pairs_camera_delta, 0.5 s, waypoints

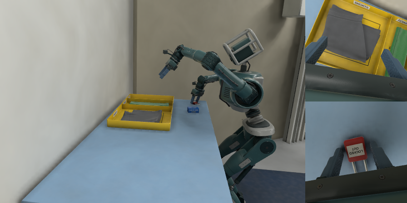R 354 2 2064, -22 85 48, 78 -14 61, 55. L 57 -172 1601, -64 74 18, -2 -26 97, 109. Base. Camera 555, 2 -96 -26

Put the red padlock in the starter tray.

R: grip=-4 | L: position x=+0 y=+0 z=+0 rotation rx=+0.0 ry=-0.2 rz=+0.0 grip=+1 | base forward=+0 left=+0 turn_left=+0.0
